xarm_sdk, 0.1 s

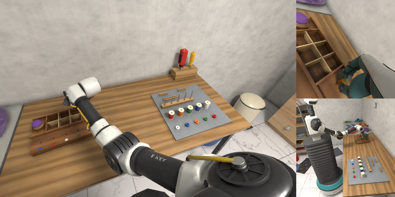R 682 -100 876, 2 0 -100, 97 23 1, 10, tips 15 33 124, 23 58 125, 6 58 125, -10 43 56, -22 42 51. Base. Head -37 43. Camera 77 -52 1453, 56 -44 -70, -60 -80 2
arm.set_servo_cartesian([681.9, -99.8, 876.4, 179.2, 0.3, 103.4])
arm.set_gripper_position(88)
arm.move_thumb(15.4, 33.2, 124.2)
arm.move_index(23.5, 57.9, 125.0)
arm.move_middle(5.9, 58.5, 124.5)
arm.move_ring(-9.9, 43.3, 55.8)
arm.move_little(-21.5, 41.5, 51.0)
base.move(0.0, 0.0, 0.0)
head.move(-36.8, 42.6)

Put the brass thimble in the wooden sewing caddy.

arm.set_servo_cartesian([682.2, -100.1, 868.1, 179.2, 0.3, 103.4])
arm.set_gripper_position(0)
arm.move_thumb(14.4, 43.2, 121.2)
arm.move_index(22.5, 53.2, 123.4)
arm.move_middle(5.8, 53.6, 122.3)
arm.move_ring(-10.3, 42.7, 55.9)
arm.move_little(-20.7, 40.7, 51.7)
head.move(-36.7, 42.6)
